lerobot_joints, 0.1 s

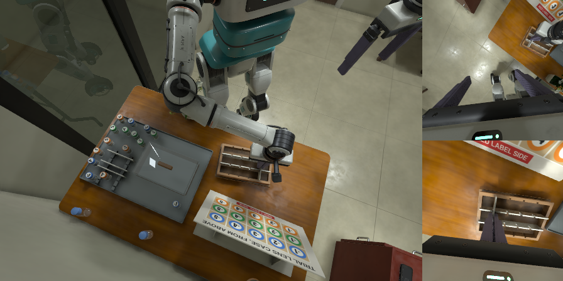R joints 76 28 -93 77 -98 78 82, 520 -154 46, -3 2 -100, -55 -84 0, 3. L joints 106 32 -74 97 -72 112 -109, 420 133 380, 0 0 -100, 0 -100 0, 128. Torso joints 365. Base. Camera 652 -419 852, -34 15 -93, 38 93 1
{"right_j1.pos": 76.3, "right_j2.pos": 28.2, "right_j3.pos": -93.3, "right_j4.pos": 76.6, "right_j5.pos": -97.6, "right_j6.pos": 78.0, "right_j7.pos": 82.5, "right_grip.pos": 2, "left_j1.pos": 106.2, "left_j2.pos": 31.7, "left_j3.pos": -74.0, "left_j4.pos": 97.2, "left_j5.pos": -72.0, "left_j6.pos": 111.9, "left_j7.pos": -109.0, "left_grip.pos": 100, "t1.pos": 364.7, "forward.pos": 0.0, "left.pos": 0.0, "turn_left.pos": 0.0}

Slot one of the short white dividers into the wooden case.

{"right_j1.pos": 75.3, "right_j2.pos": 27.8, "right_j3.pos": -93.6, "right_j4.pos": 75.7, "right_j5.pos": -98.1, "right_j6.pos": 77.0, "right_j7.pos": 82.2, "right_grip.pos": 0, "left_j1.pos": 106.2, "left_j2.pos": 31.7, "left_j3.pos": -74.0, "left_j4.pos": 97.1, "left_j5.pos": -72.1, "left_j6.pos": 111.9, "left_j7.pos": -109.1, "left_grip.pos": 100, "t1.pos": 364.7, "forward.pos": 0.0, "left.pos": 0.0, "turn_left.pos": 0.0}
